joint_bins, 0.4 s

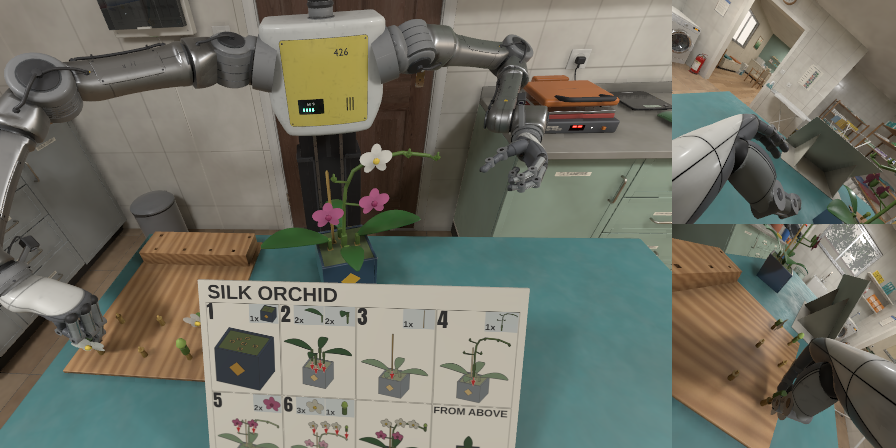R joints 72 76 -113 63 -11 56 57, 637 -492 61, 16 -2 -99, 17 99 1, 0, tips 17 39 134, 18 62 135, 7 48 68, -11 46 60. L joints -44 71 13 141 55 -1 86, 423 351 201, 34 -90 -26, -93 -36 0, 61, tips 12 -12 134, 25 -90 135, 6 -89 135, -11 -44 71. Torso joints 772. Base. Camera 1025 -40 593, -78 4 -63, 8 100 -5

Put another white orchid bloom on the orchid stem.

149 145 127 161 110 119 151 1 128 128 128 128 128 128 128 128 128 128 128 128 128 128 128 128 128 128 128 151 128 128 128 128 128 128 128 128 128 128 128 128 128 128 128 128
